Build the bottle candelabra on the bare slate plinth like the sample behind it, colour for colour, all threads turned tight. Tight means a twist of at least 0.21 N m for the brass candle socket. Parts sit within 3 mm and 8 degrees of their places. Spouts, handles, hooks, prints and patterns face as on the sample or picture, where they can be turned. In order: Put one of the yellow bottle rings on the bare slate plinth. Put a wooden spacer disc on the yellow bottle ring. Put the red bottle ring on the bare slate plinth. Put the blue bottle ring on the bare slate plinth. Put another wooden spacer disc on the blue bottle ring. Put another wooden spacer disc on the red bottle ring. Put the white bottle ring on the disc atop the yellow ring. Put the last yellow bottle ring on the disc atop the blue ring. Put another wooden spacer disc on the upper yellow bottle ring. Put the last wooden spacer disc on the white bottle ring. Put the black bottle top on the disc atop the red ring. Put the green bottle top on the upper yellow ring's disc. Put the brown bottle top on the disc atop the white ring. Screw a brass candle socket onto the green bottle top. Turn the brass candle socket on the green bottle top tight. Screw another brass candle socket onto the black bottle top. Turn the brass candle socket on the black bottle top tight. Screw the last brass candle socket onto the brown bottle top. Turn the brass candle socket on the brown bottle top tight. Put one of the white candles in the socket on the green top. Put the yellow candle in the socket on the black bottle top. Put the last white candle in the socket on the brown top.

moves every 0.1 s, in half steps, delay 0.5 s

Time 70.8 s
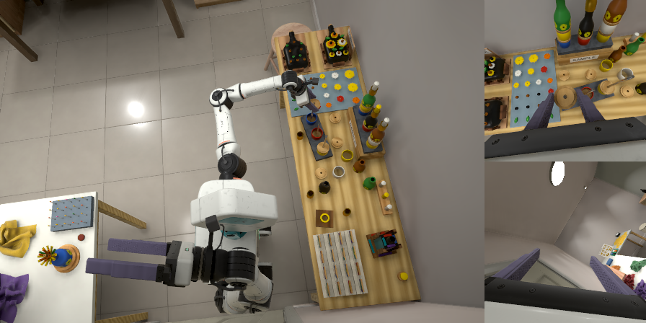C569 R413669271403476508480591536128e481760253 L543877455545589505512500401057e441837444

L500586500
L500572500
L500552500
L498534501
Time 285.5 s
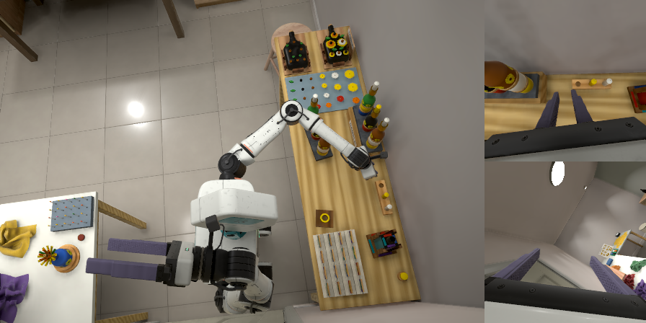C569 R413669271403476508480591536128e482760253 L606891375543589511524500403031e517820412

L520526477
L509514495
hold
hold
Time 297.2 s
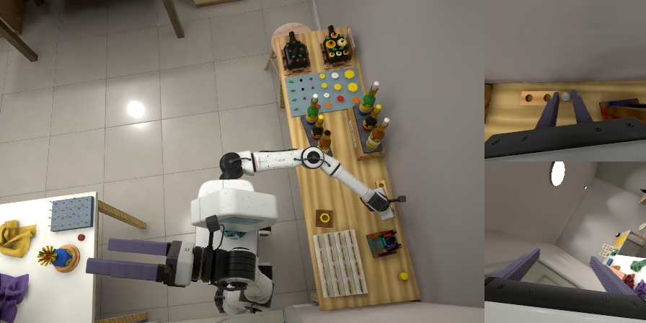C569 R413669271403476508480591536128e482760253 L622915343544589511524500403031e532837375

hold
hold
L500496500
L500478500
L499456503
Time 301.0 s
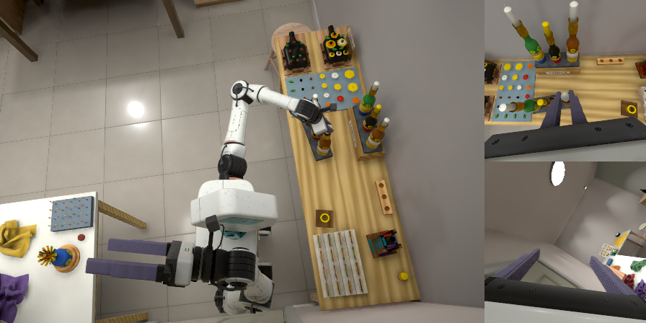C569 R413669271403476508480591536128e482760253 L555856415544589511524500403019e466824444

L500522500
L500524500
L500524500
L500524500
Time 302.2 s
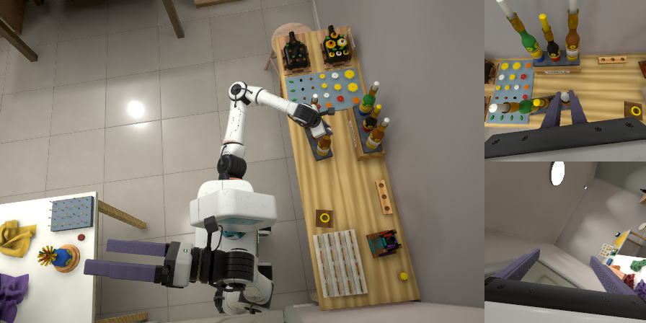C569 R413669270403476508480591536128e482760253 L555862415546588512524500403019e464827445

hold
hold
hold
L500498500
L500486500
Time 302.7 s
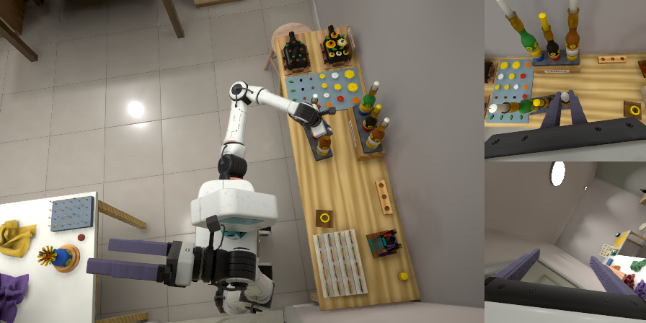C569 R413669271403476508480591536128e482760253 L555862415545589511524500403019e464827444

L495470497
L477462493
L459460490500500500539
L443454487
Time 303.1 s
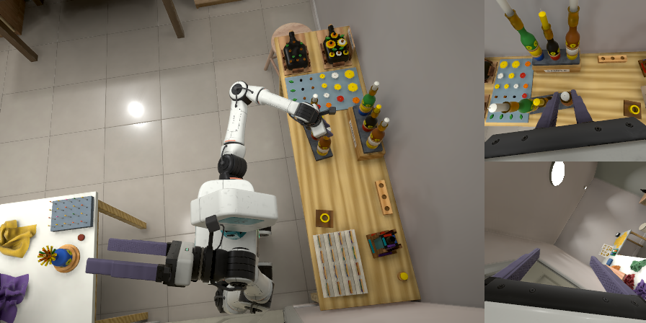C569 R413669271403476508480591536128e482760253 L554862415544589511524500403031e464827444

L431450482
L429450481
L434454484
L450466487
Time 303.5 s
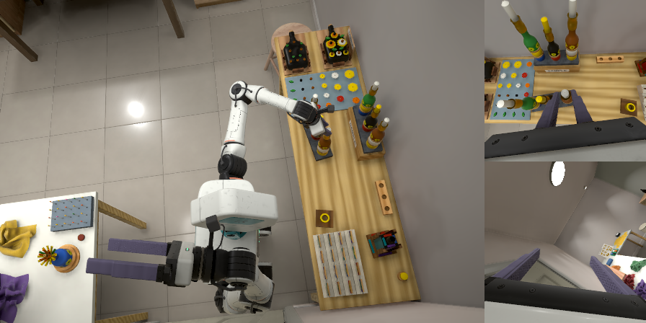C569 R413669271403476508480591536128e482760253 L550855414544589511524500403031e463826445

L465480490
L482492495
hold
hold
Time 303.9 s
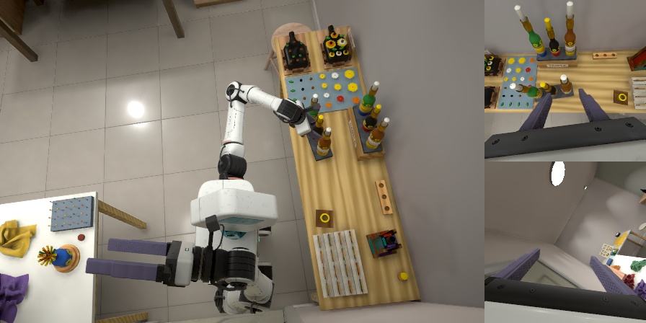C569 R413669271403476508480591536128e482760253 L535844410545589511524500403070e460827445

L502500499
hold
hold
hold
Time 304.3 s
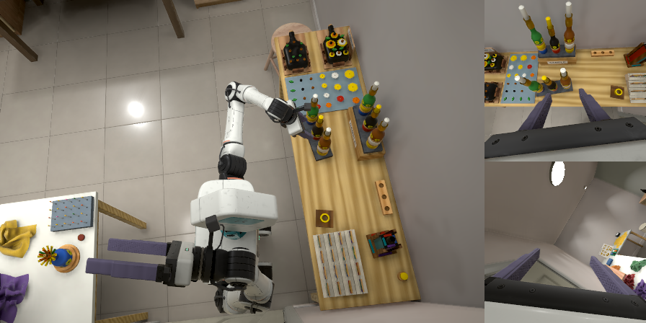C569 R413669271403476508480591536128e482760253 L530841409544589511524500403070e459827445

hold
hold
hold
hold
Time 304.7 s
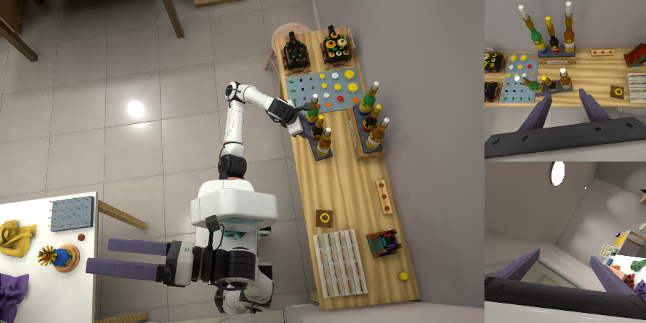C569 R413669271403476508480591536128e482760253 L530841409544589511524500403070e460826445

hold
hold
hold
hold
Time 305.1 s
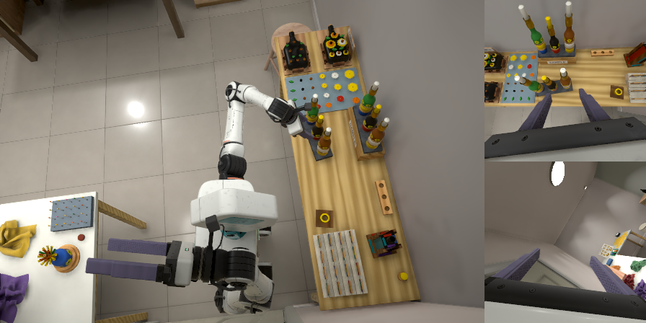C569 R413669271403476508480591536128e482760253 L530841409544589511524500403070e460826445

hold
hold
hold
hold
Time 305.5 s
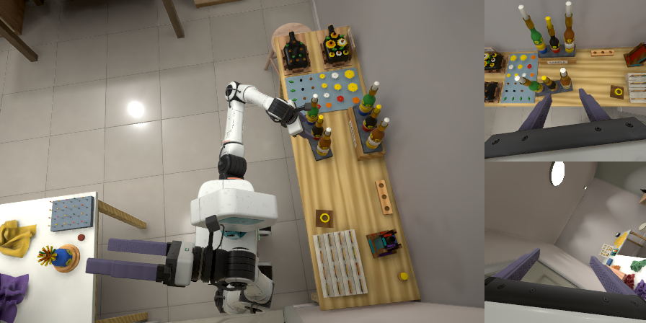C569 R413669271403476508480591536128e482760253 L530841409544589511524500403070e460826445

done
